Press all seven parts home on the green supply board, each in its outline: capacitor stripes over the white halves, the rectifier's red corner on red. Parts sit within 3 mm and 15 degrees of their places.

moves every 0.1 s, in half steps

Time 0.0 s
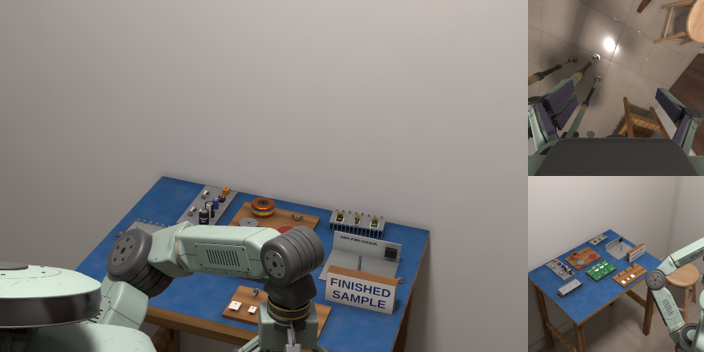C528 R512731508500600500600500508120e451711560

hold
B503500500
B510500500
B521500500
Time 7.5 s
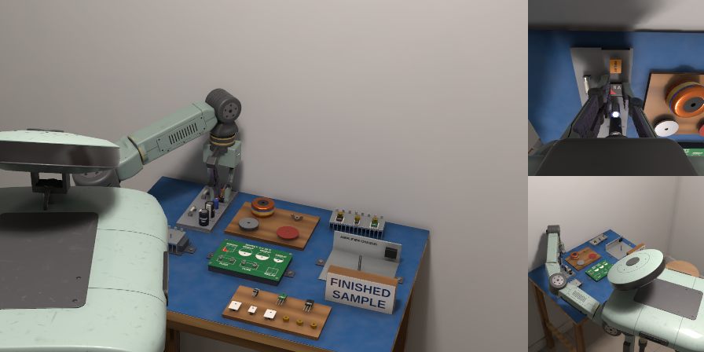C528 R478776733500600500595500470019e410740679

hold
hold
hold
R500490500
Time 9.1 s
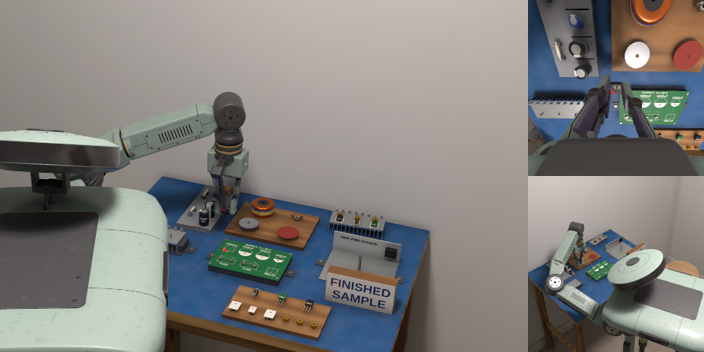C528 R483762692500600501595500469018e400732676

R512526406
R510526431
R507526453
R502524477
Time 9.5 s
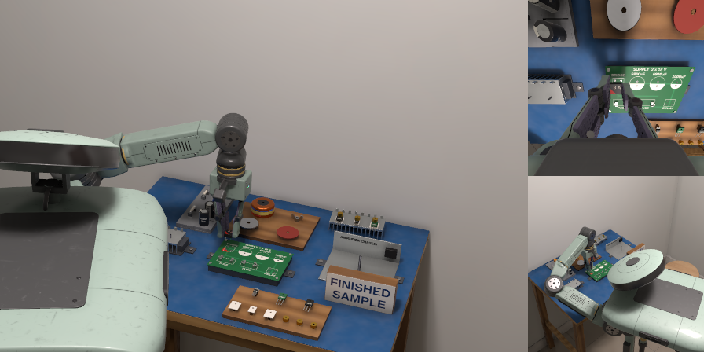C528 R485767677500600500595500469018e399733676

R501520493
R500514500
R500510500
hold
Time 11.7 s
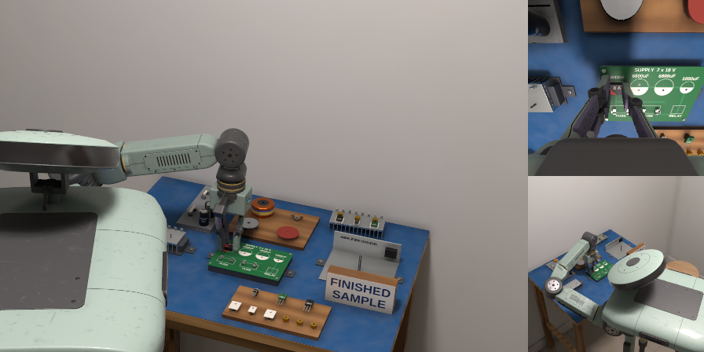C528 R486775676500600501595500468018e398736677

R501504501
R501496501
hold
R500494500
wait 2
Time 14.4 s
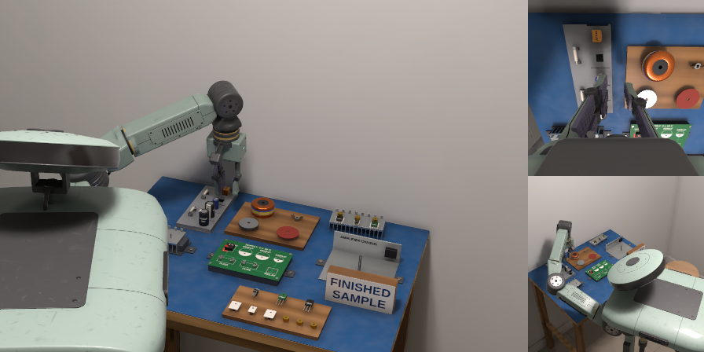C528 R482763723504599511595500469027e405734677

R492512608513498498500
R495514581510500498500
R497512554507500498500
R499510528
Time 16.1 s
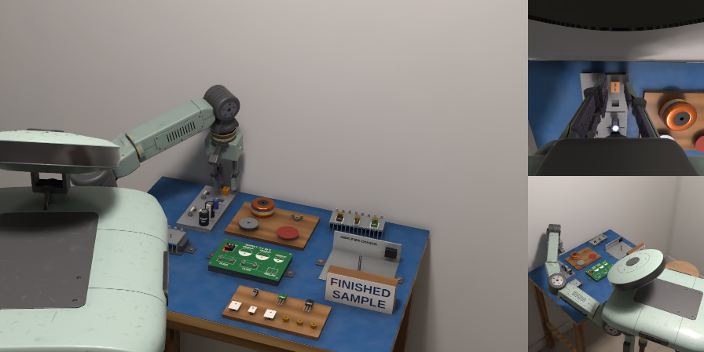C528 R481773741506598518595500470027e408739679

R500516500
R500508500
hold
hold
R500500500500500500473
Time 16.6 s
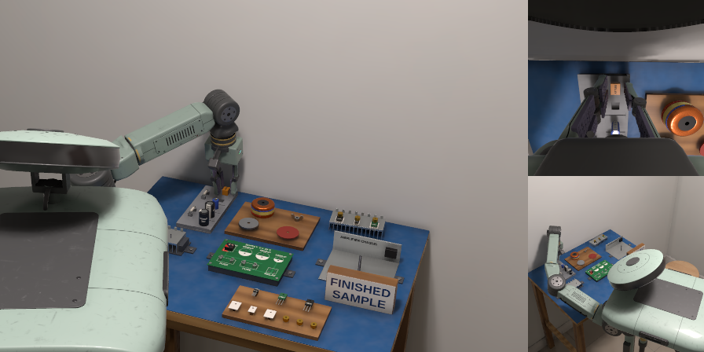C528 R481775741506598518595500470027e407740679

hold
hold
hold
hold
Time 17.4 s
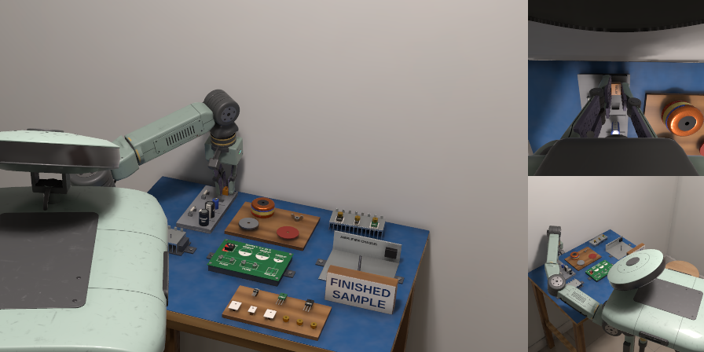C528 R481775741506598518595500470015e407740679

hold
hold
hold
R500494500
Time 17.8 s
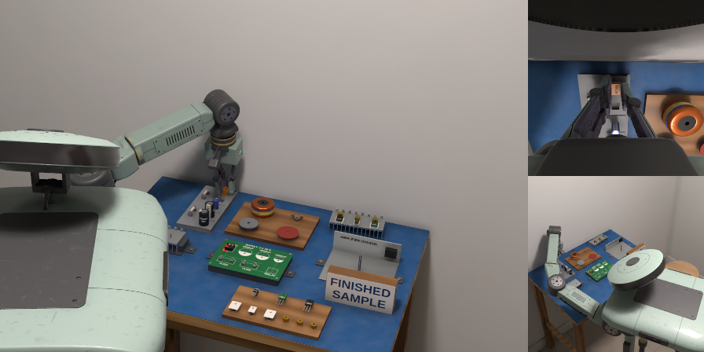C528 R481775741506598518595500470015e407740679

R500486500
R501474496500498500500
R504468487500494500500
R512460465497482500500
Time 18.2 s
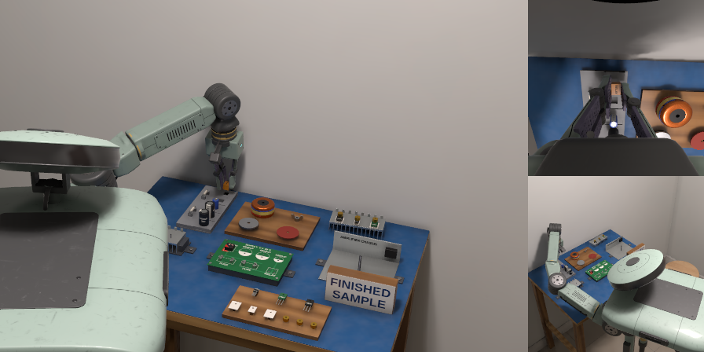C528 R481770740505598518596500473015e408738678

R522456439497468500500
R532452410496454499500
R535454392494444500500
R539458382493440499500
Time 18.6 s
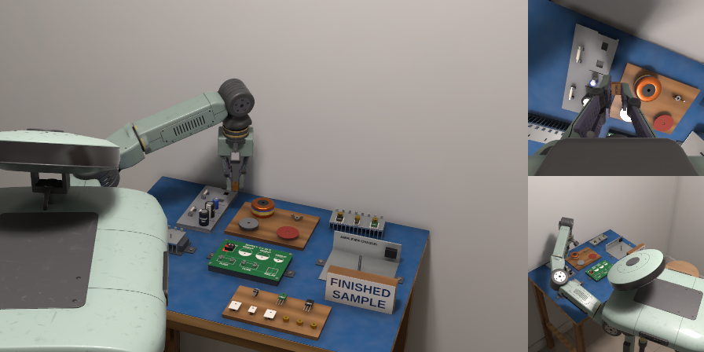C528 R488760720500599516600499507015e410731676

R543464377494438500500
R543476377494436500500
R543488374496434502500
R543504374496436502500
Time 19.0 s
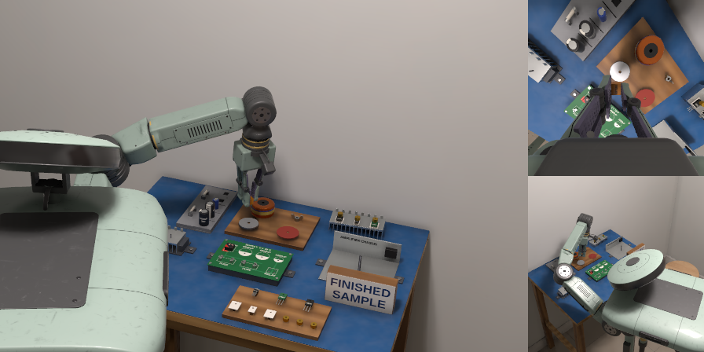C528 R497755695493599513586500551015e416724672

R543516374499436501500
R543526374500434503500
R543530377500436503500
R539534387500442503500
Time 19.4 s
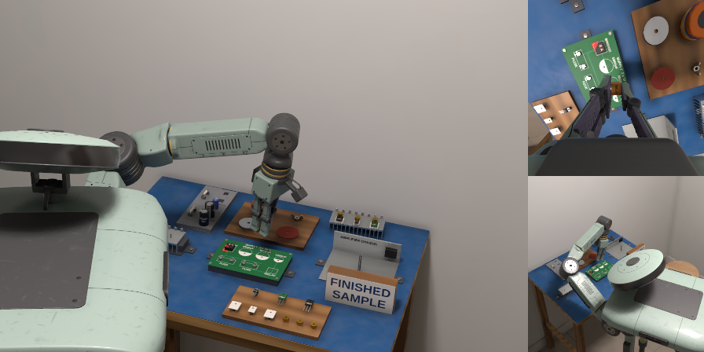C528 R506761669486599509555500583015e425720669

R535536397502448504500e552506490
R527534422503460503500e544524502
R517532451501474501500e527524506
R507528477500486500500
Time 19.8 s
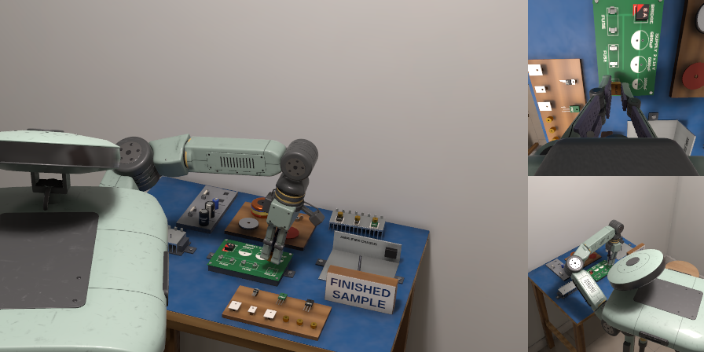C528 R511768655482598507532499595015e434722668

R502524491
R500516500
R500510503
hold
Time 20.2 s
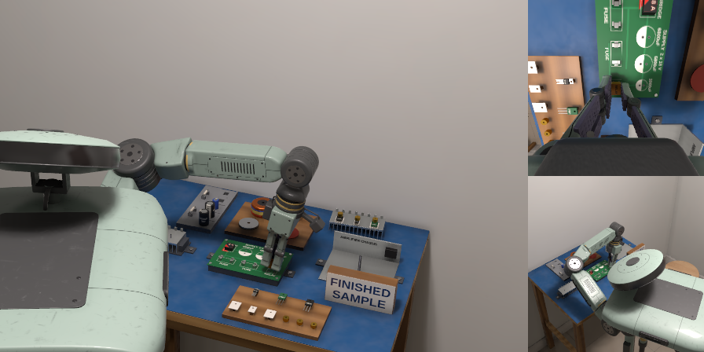C528 R511771655482598506532500595015e434724669

hold
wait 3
R501502499
R501504499499498499500
R501506499
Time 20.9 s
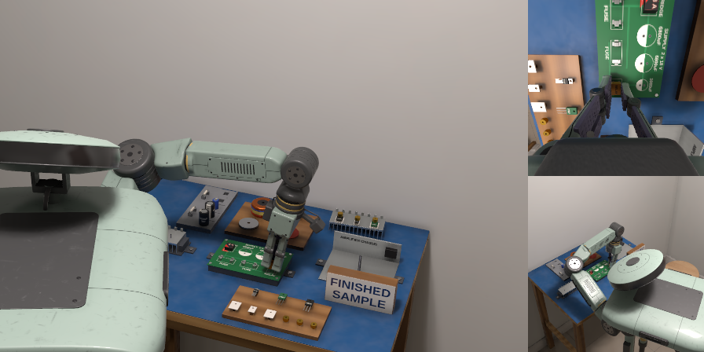C528 R511771655483598506531500595015e434724669

R500508500
R500516500
R499524501
R499540501
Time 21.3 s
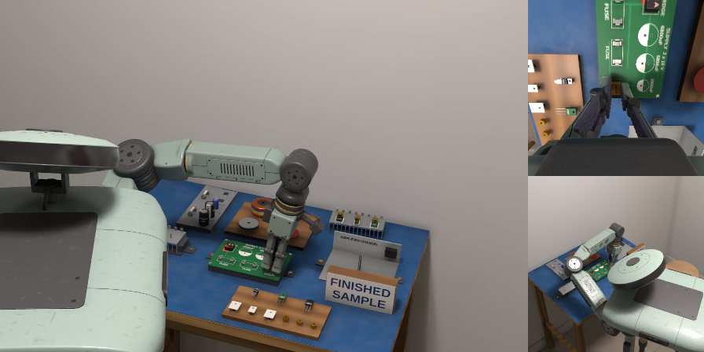C528 R511772654483598507531499595015e434724669

R497552503
R497556503
R497552503
R499528504
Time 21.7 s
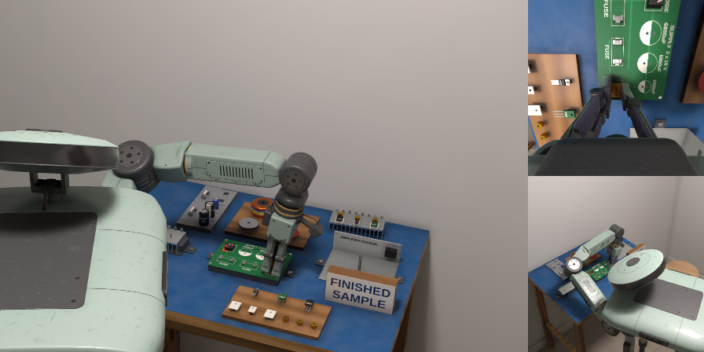C528 R511774654484598506531499595015e434725670

R499510504
R500500503
R500492503
R499490501
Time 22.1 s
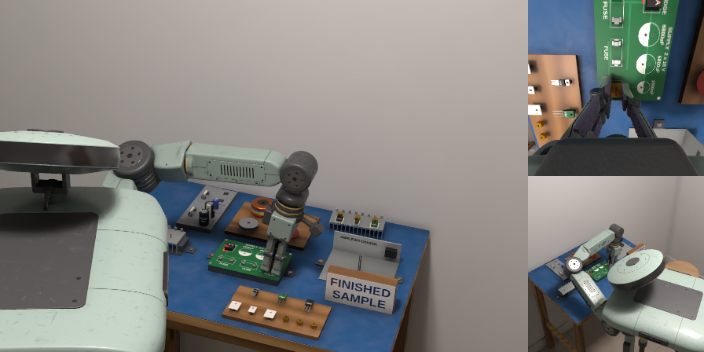C528 R511773655483598506531500595015e434725669

R501492499
hold
hold
R499502501
R499504501
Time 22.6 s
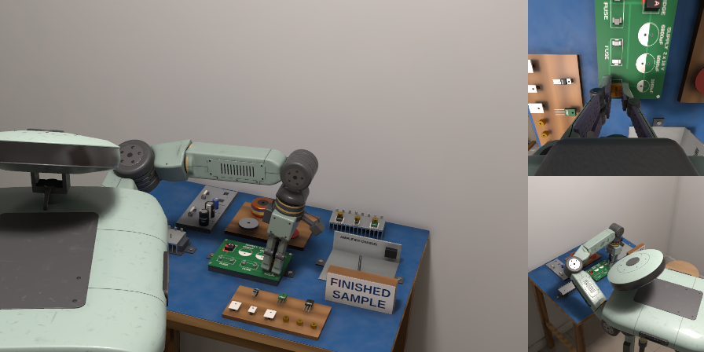C528 R511773655483598506531500595015e434725669

R499506501
R500506500
hold
hold
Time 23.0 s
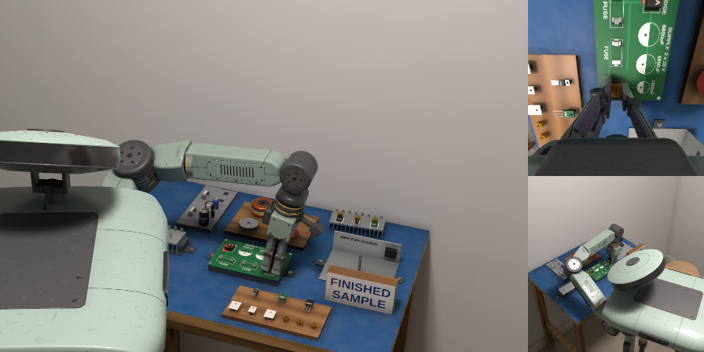C528 R511774655483598506531500595015e434725669

R500502500
R500502500500500500510
R500502500500500500509
hold
hold
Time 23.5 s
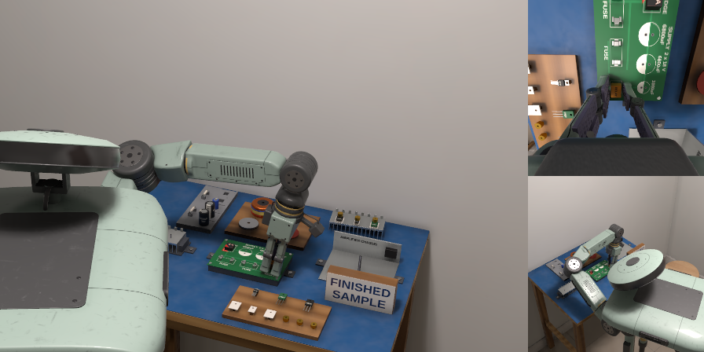C528 R511774655483598506531500595024e434725669

hold
hold
R500496500
R500492500499500499500
R500486500497500492500
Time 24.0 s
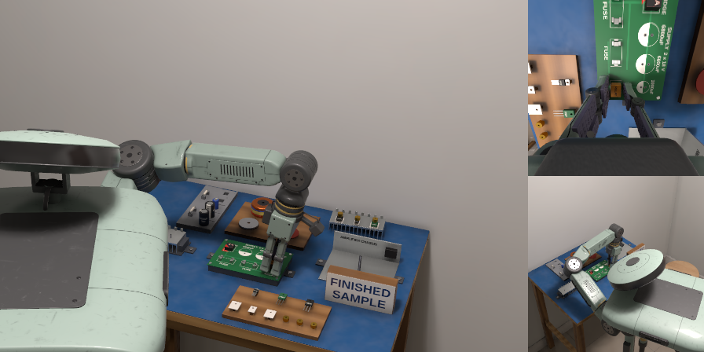C528 R511773655483598505531500595024e433725669

R499484501495500485500
R497482500493502481500
R497482500493502481500
R499488501495500485500
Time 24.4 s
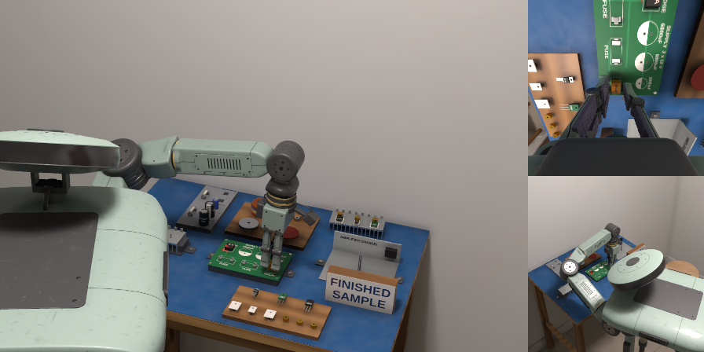C528 R511770655496600502532500595024e426725671

R499494501498500490500
R500498500498500496500
hold
R500500500
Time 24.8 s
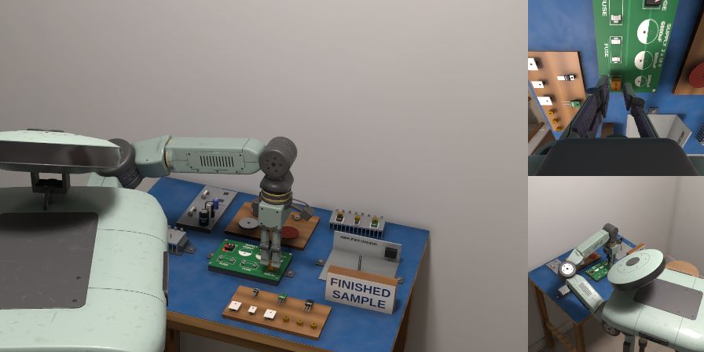C528 R510769655500600500532500595024e424726672

R500500500500500500477
hold
hold
hold
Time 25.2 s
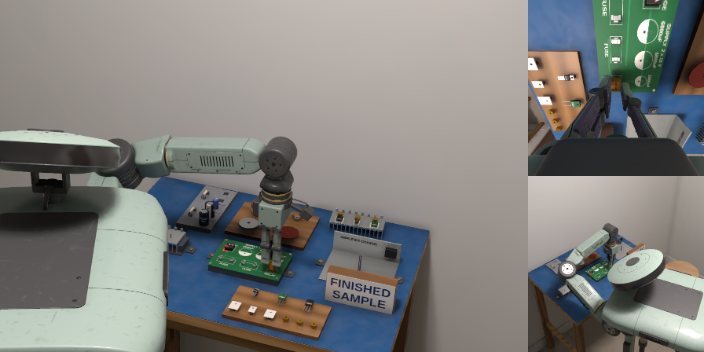C528 R510769655500600500532500595012e424726672

hold
hold
hold
R500502500
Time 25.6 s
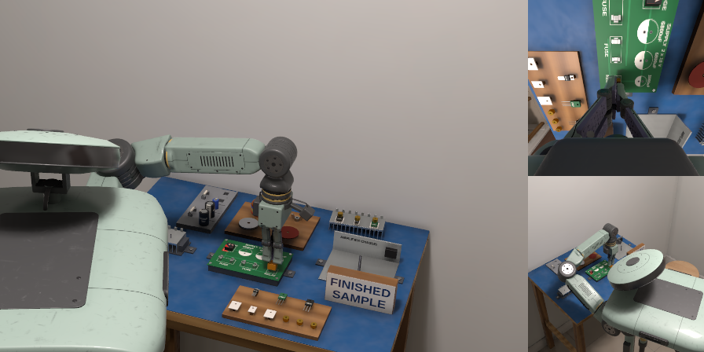C528 R510769655500600500532500595000e424726672

R500506500
R500508500
R500508500
R500510500
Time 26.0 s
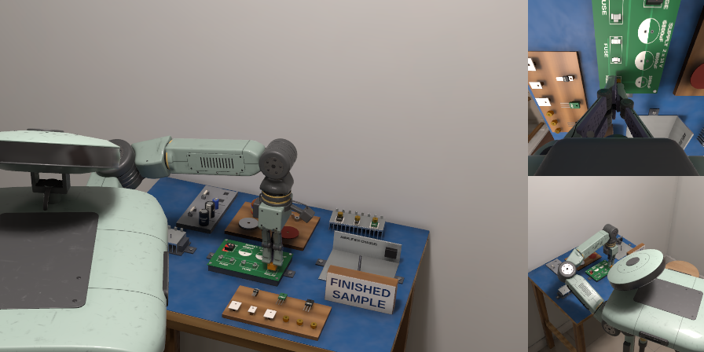C528 R510770655500600500532500595000e424726673

R500512500
R500518500
R500526500
R499532501
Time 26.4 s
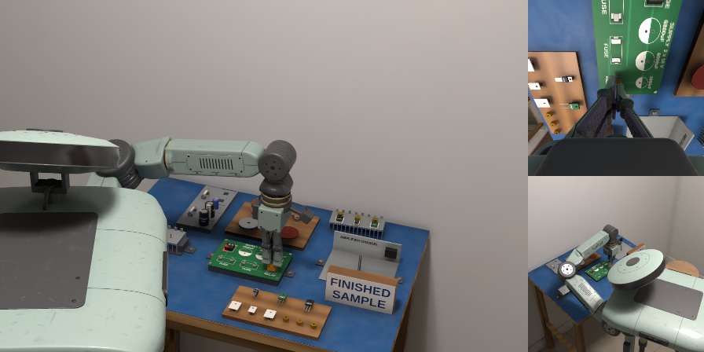C528 R510771655501600501532499595000e423727673

R499536501
R499542501
R500542500
R500542500
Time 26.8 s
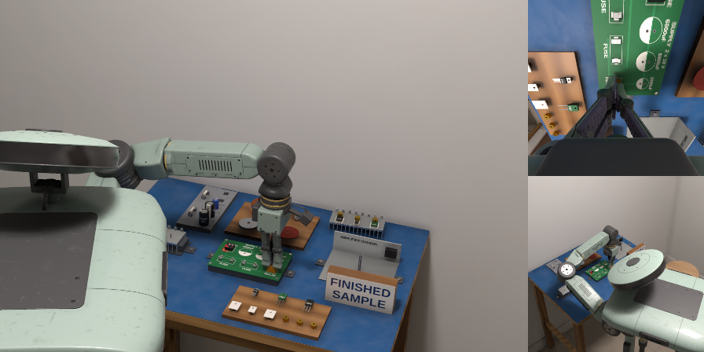C528 R510772655501600501532499595000e423727673

R499544501
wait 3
R500536500
R500524500
R500506500
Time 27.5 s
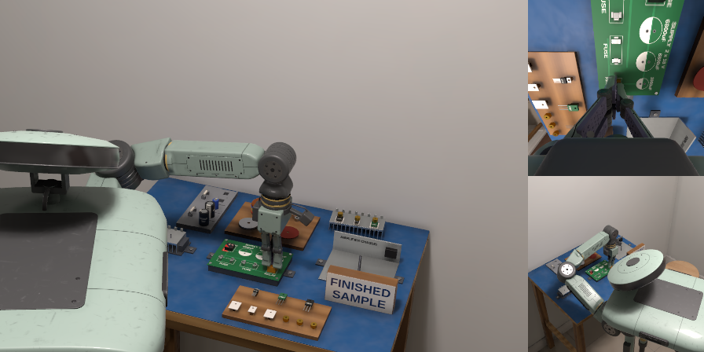C528 R510772655501600501532499595000e423727673

R497484503499498501500
R492462515500490500500
R483448531500480500527
R472460558500462500500
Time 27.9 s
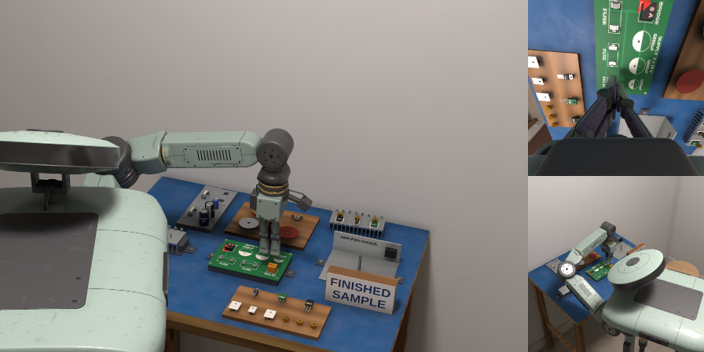C528 R508764659500600500522500598001e422724672

R459474582500446500500
R449488599500436500500e449502506
R445496609500428500500e453522514
R441502617500424500500e454518510
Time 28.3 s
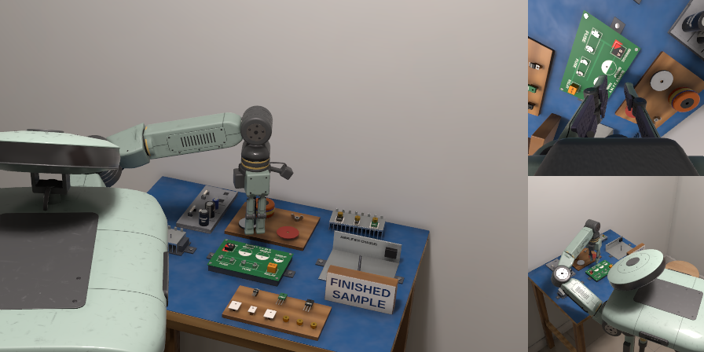C528 R497762680500600500474500596027e412725673

R441502617500424500500e458504502
R441500614501424501500
R443502615501422501500
R444504614501424501500
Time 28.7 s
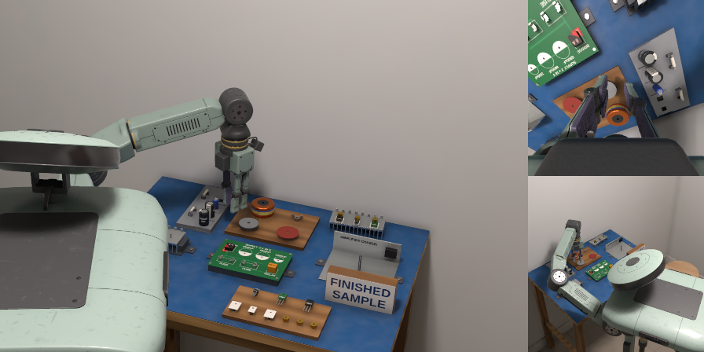C528 R485762704500600499426500568027e404725673

R446508608503430500500
R454514590503440500500
R463518571500452500500
R480516544500472500500
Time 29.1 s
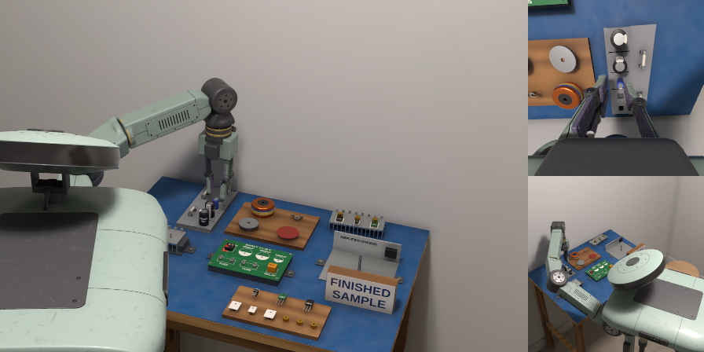C528 R476765722500600499406501533027e403726673

R491512522501486501500
hold
R500502500
hold
hold
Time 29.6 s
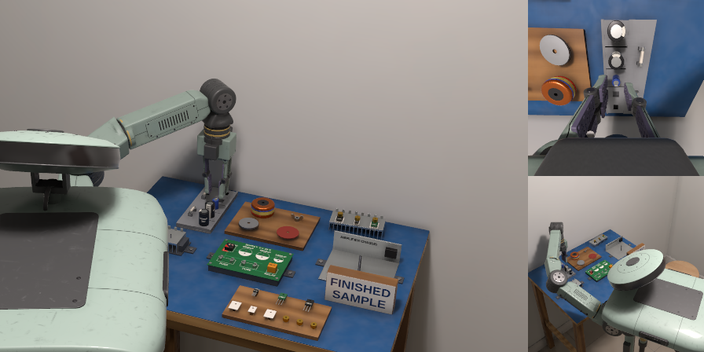C528 R475766723500600500405500530027e403727673

hold
R500506500
R500512500
R500522500
R500528500
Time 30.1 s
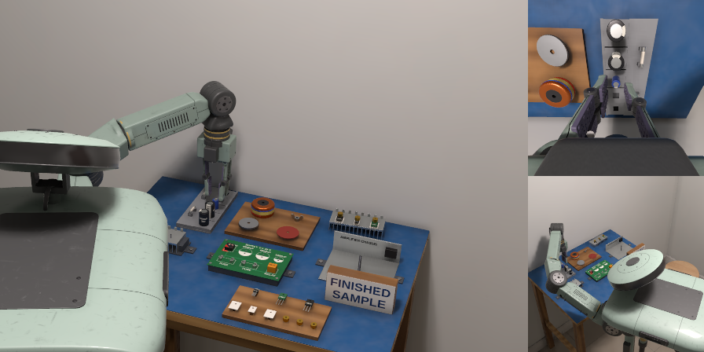C528 R475768723500600500405500530027e402727674

R500532500
R500530500
R500524500
R500516500
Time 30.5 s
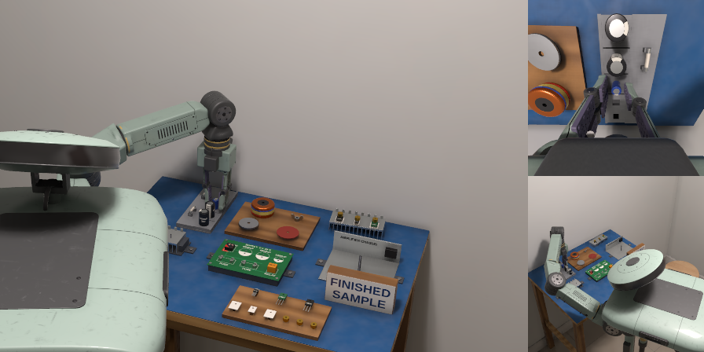C528 R475774723500600500405500530027e401730675

hold
hold
hold
R500500500500500500473
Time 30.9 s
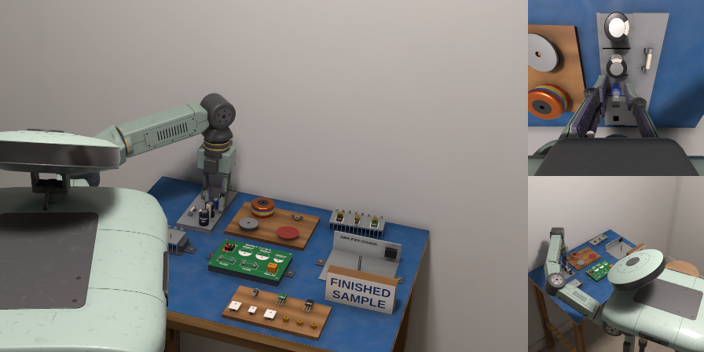C528 R475775723500600500405500530027e401730675

hold
hold
hold
hold
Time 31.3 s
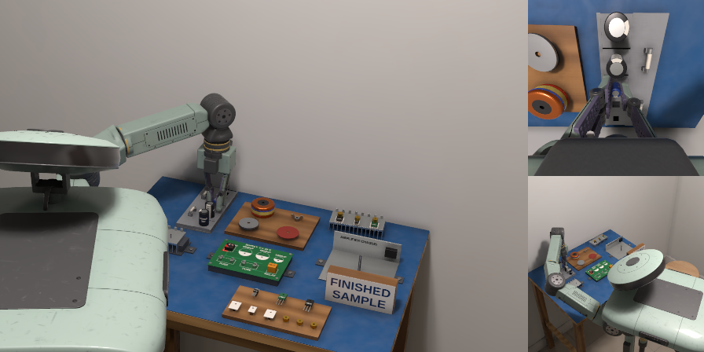C528 R475775723500600500405500530014e401730675

hold
hold
hold
hold
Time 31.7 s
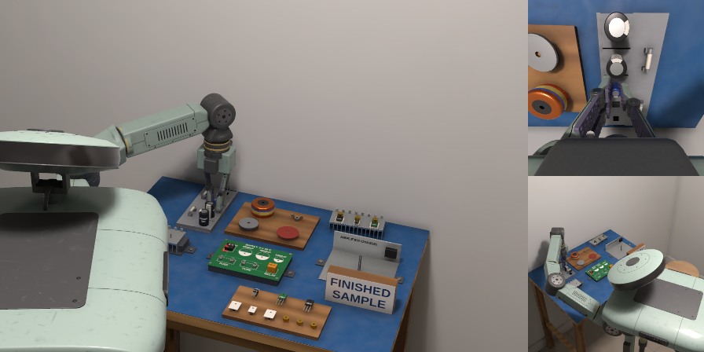C528 R475775723500600500405500530014e401730675

hold
hold
hold
R500490500
R500478500
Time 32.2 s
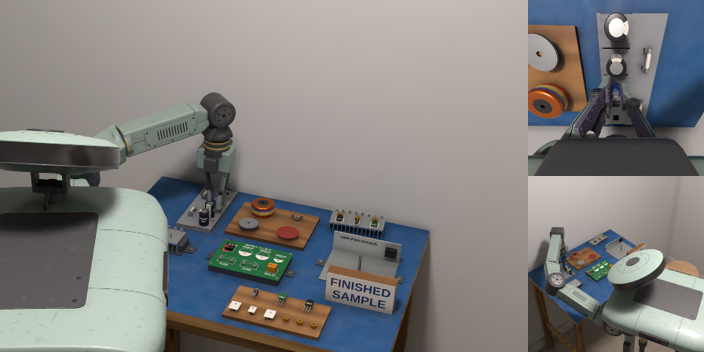C528 R475774723500600500405500530014e401730675

R501460499500504500500
R503448494500510500500
R510440482500528500500
R522442469500548500500
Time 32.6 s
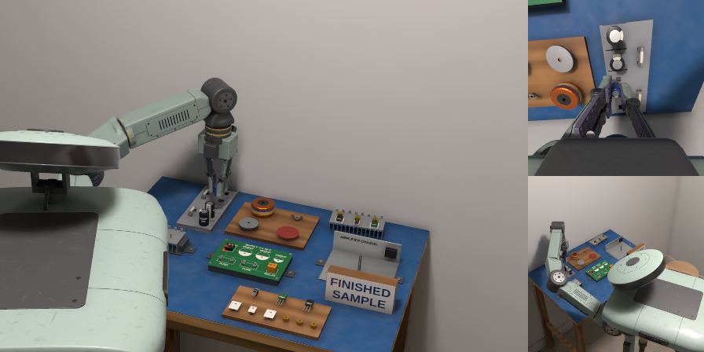C528 R476763721500600500410500543014e403726673

R533454454500570500500
R538470446500586500500
R539486441500594500500
R541496440500598500500
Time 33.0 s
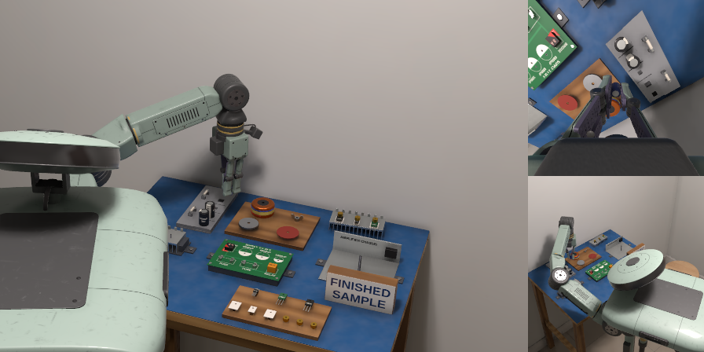C528 R485757709500600501453500588014e407724673

R543500437500600500500
R543500437500598500500
R543500437499600501500
R543502437499602501500
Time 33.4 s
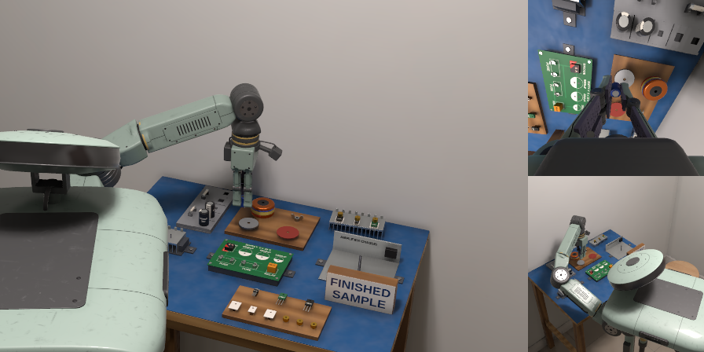C528 R494757696500600501523499597014e411727674

R542504438497600500500
R542506438499600499500
R543510437500600500500
R545516435500602500500
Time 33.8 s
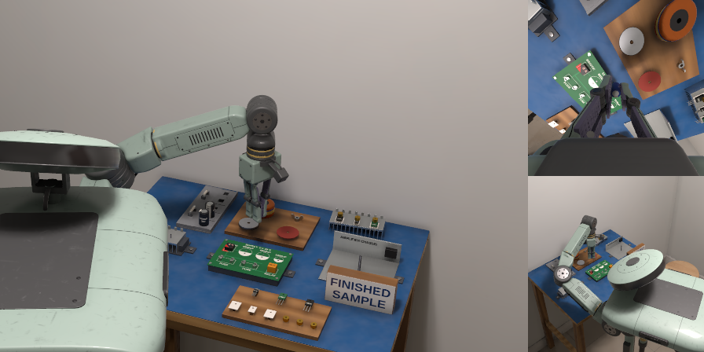C528 R503759683500600501582500558014e418730675

R543522437500600500500e537514501
R542526438499598499500e531508498
R538528443500592500500e534510498
R534528450500582500500
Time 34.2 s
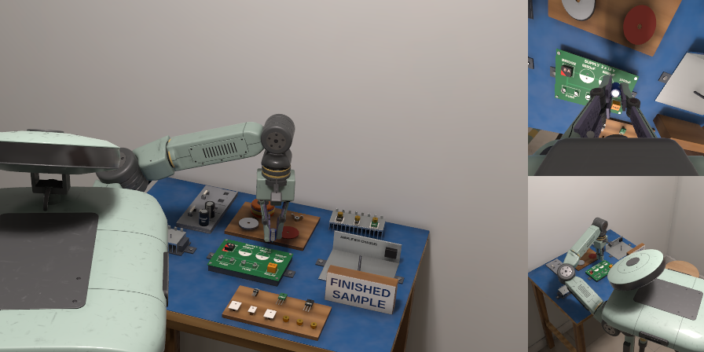C528 R511764671500600501600500493014e425733675

R525528463500562500500
R517526475500540500500
R508522488500518500500e504504501
R504520496e494496500
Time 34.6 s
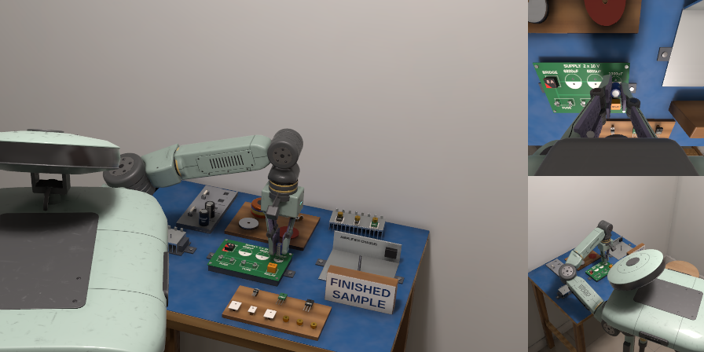C528 R514770666500600501595500468014e429736675

R500512500499500499500e490490499
R499508501e491488498
hold
R500502500
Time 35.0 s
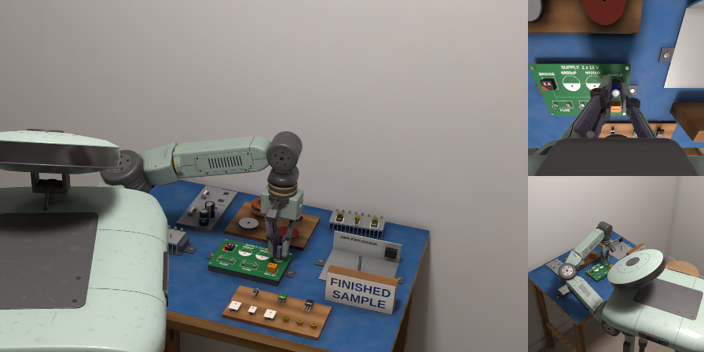C528 R514771666500600500595500468014e427734675

R500500500
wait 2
R500502500501502501500
R501504501501504501500
R501506501
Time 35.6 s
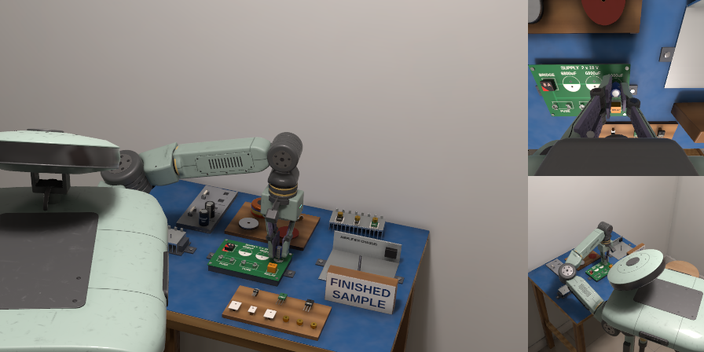C528 R514772666500600501594500467014e428734675

R500508500
R500514500
R500522500
R500528500
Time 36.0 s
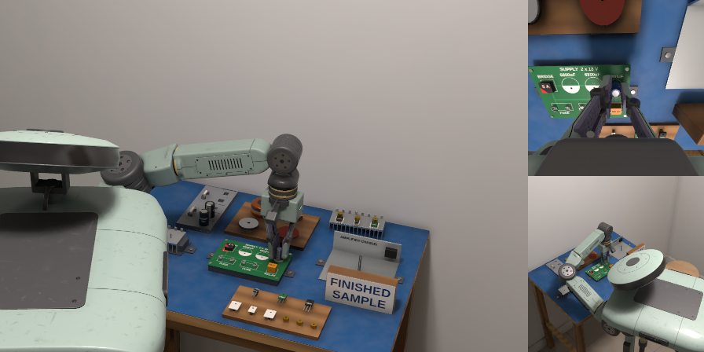C528 R514773666500600501594500467014e428735675

R500536500
R500532500
R500526500
R500520500
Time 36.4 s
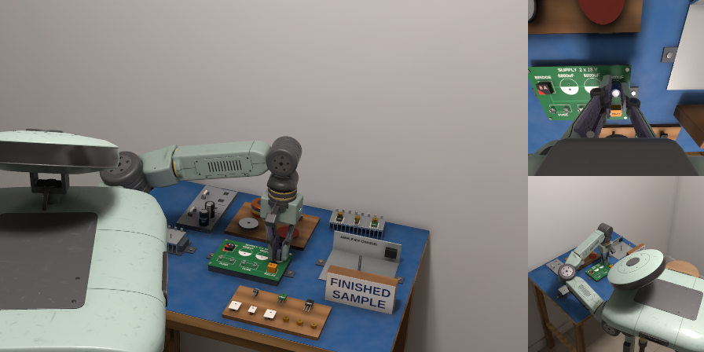C528 R514774666501600501594500467014e427735676

R500510500
R500504500
R500498500
hold
hold
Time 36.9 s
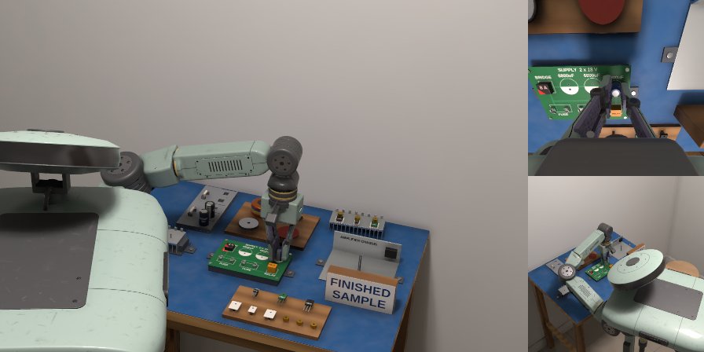C528 R514774666500600501594500467014e427735676

R500498500500500500511
hold
hold
hold
